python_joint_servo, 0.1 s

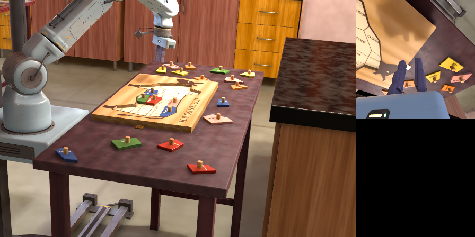R joints -47 45 24 76 -40 84 1, 345 506 91, -9 -10 -99, -73 69 -1, 20. Torso joints 466. Base. Camera 849 -1406 575, -20 92 -35, 97 23 5
arm.servo_j([-0.818, 0.777, 0.418, 1.322, -0.691, 1.464, 0.017])
arm.gripper.move(0.020)
torso.move(0.466)
base.move(0.000, 0.000, 0.000)

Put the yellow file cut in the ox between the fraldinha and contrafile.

arm.servo_j([-0.927, 0.886, 0.392, 1.104, -0.728, 1.520, 0.041])
